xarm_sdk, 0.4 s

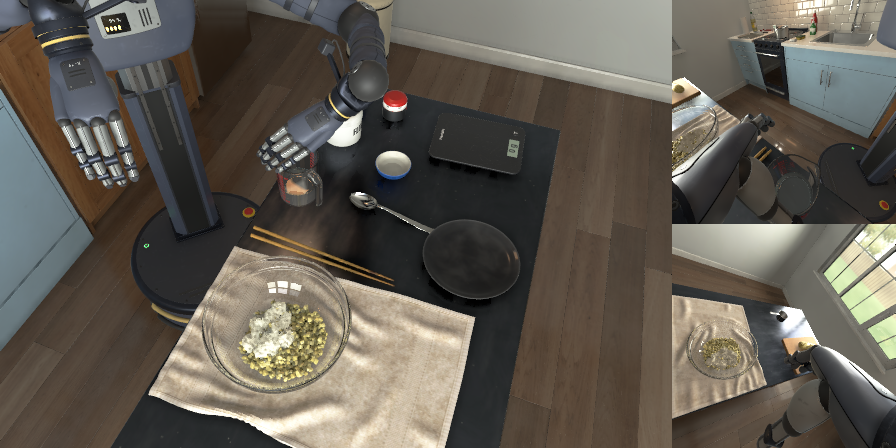R 595 -70 1304, 0 0 -100, 100 0 0, 96, tips 15 -12 123, 21 106 124, 4 106 125, -13 107 122, -28 104 102. L 440 237 1067, -46 -10 -88, -24 97 1, 96, tips 15 36 106, 21 -130 107, 4 -131 108, -13 -131 104, -31 -125 83. Camera 1220 -9 1833, -56 24 -79, 40 92 0
right.set_servo_cartesian([594.7, -70.4, 1304.3, -179.9, 0.0, 90.0])
right.set_gripper_position(850)
right.move_thumb(14.9, -12.0, 123.1)
right.move_index(21.1, 105.6, 124.2)
right.move_middle(3.9, 106.3, 125.3)
right.move_ring(-12.6, 106.7, 121.6)
right.move_little(-28.2, 104.3, 102.2)
left.set_servo_cartesian([440.4, 237.2, 1067.3, 179.1, -28.1, -165.8])
left.set_gripper_position(850)
left.move_thumb(15.2, 36.3, 106.2)
left.move_index(21.0, -129.8, 107.1)
left.move_middle(3.9, -130.5, 108.1)
left.move_ring(-12.7, -131.1, 104.3)
left.move_little(-31.0, -125.0, 83.2)

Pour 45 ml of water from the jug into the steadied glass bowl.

right.set_servo_cartesian([594.5, -70.0, 1304.1, -179.9, 0.0, 90.0])
left.set_servo_cartesian([440.8, 231.4, 1065.7, 180.2, -28.1, -168.8])
left.move_thumb(15.4, 36.5, 106.9)
left.move_index(21.0, -129.7, 107.1)
left.move_middle(3.9, -130.5, 107.8)
left.move_ring(-12.6, -131.1, 104.2)
left.move_little(-30.4, -124.8, 84.1)
